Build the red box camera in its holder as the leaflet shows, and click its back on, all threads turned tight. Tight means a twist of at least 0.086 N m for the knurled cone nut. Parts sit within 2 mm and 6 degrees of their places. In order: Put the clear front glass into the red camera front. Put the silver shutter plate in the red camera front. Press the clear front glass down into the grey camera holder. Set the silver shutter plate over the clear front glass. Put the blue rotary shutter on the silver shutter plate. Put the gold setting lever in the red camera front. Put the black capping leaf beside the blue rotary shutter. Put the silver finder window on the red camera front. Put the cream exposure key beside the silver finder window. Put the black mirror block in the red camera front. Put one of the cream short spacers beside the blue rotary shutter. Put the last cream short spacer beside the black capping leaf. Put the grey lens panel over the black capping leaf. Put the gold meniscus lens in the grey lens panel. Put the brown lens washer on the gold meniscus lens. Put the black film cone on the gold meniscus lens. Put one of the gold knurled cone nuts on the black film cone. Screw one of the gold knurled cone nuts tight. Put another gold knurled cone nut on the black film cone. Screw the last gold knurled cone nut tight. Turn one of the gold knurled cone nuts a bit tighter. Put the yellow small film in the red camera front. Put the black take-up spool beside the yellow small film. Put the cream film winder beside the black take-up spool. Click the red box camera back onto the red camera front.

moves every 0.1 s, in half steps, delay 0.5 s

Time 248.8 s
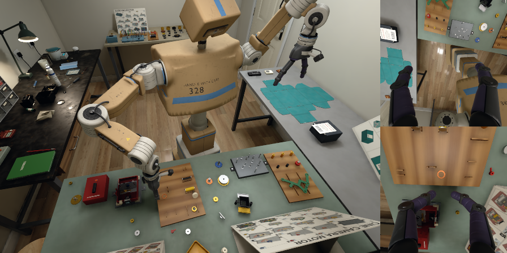C546 R463695341501600500525500403030t500476646i500523647e419604363 L604601423500600500408500460126t500575646i500426647e612537478

R557520487497498500500
R526512494
hold
hold
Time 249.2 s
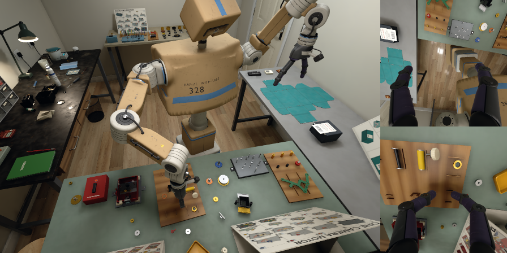C546 R489696333500600501528501404030t500476646i500523647e447605357 L605601423500600500408500460126t500575646i500426647e612537478

hold
hold
hold
R495498504
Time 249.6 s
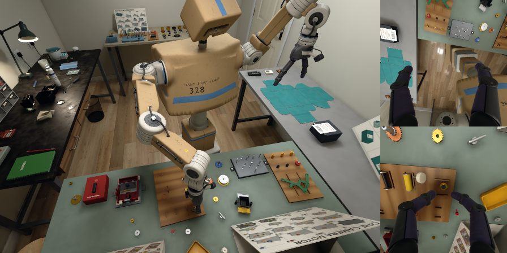C546 R503701330500600500529500404030t500476646i500523647e464609359 L605601423500600500408500460126t500575646i500426647e612537478

hold
hold
R497498503
hold
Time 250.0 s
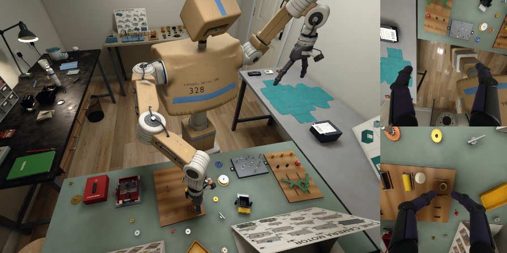C546 R503701329500600500529500404030t500476646i500523647e463609359 L605601423500600500408500460126t500575646i500426647e612537478

hold
R497516503500510500500
R495534504500520500500
R497542503500522500500
R498538501500516500500
R497532503
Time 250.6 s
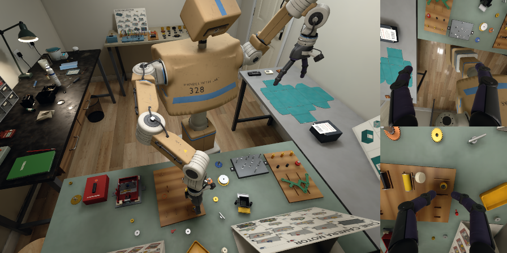C546 R502701329500600500529500404030t500476646i500523647e463609359 L605601423500600500408500460126t500575646i500426647e612537478

R498522504
R498512504
hold
hold
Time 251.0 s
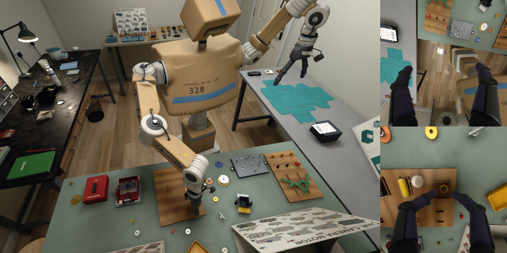C546 R502707330500600500519500402030t500476646i500523647e465613360 L605601423500600500408500460126t500575646i500426647e612537478

hold
hold
Rt500505500i500495500
hold
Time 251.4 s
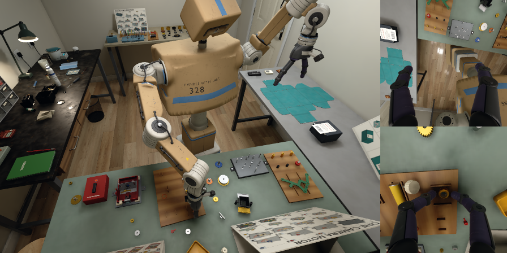C546 R502713330500600500515500401030t500476646i500523647e467617362 L605601423500600500408500460126t500575646i500426647e612537478

Rt500505500i500495500
Rt500505500i500494500
Rt500505500i500495500
Rt500502499i500497499
Rt500505498i500492497
Rt500508496i500487494
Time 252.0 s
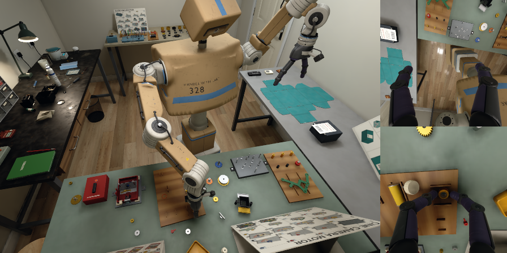C546 R502713330500600500515500401023t500480646i500520647e467617362 L605601423500600500408500460126t500575646i500426647e612537478

Rt500509496i500486494
Rt500510497
Ri500487495
hold
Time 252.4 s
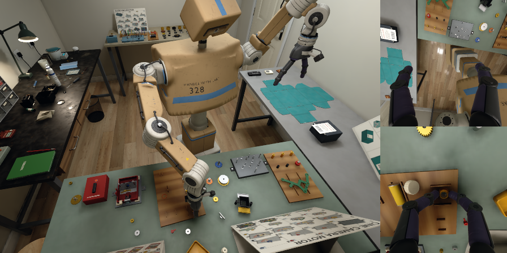C546 R502713330500600500515500401019t500482647i500518647e467617362 L605601423500600500408500460126t500575646i500426647e612537478

hold
R497492503
R497484503
R498472504
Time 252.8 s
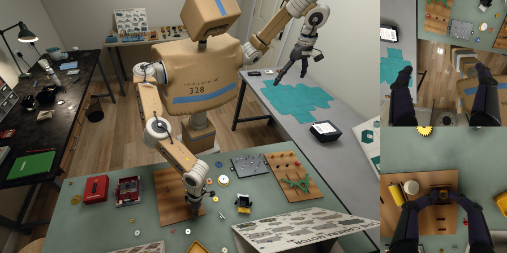C546 R502713330500600500515500401016t500483646i500516646e467617362 L605601423500600500408500460126t500575646i500426647e612537478

R498464504
R498464504
R497466503
R498478501
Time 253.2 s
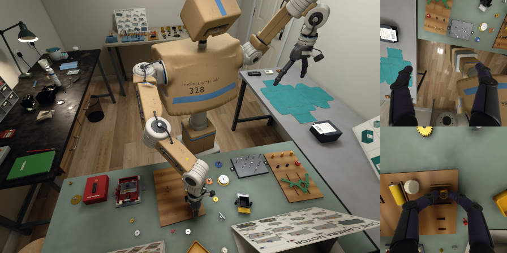C546 R502712329500600500515500401016t500483646i500516646e467617361 L605601423500600500408500460126t500575646i500426647e612537478

hold
R498496504
hold
hold
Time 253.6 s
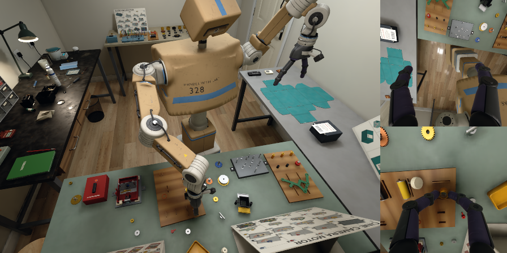C546 R502706330500600500515500401016t500483646i500516646e464614360 L605601423500600500408500460126t500575646i500426647e612537478

R487478506
R469460513e459470487
R440452521e423462485
R410456530e397458491
R390472536502498499500e385470499
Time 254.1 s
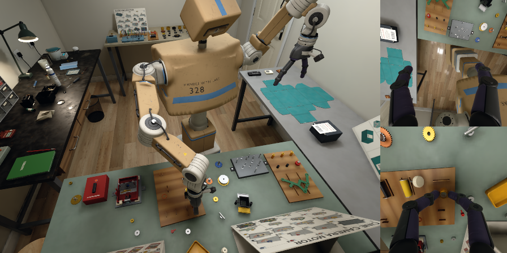C546 R502704330500600500515500401016t500483646i500516646e463612360 L605601423500600500408500460126t500575646i500426647e612537478

R381490541
R378498541503498500500
R380498540
R378498541502498499500
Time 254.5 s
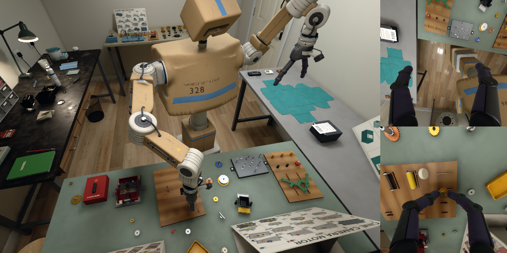C546 R495698332500600499515499401016t500483646i500516646e453607357 L605601423500600500408500460126t500575646i500426647e612537478

R379498542
R381498541501498502500
R381498541501498502500
R384498541
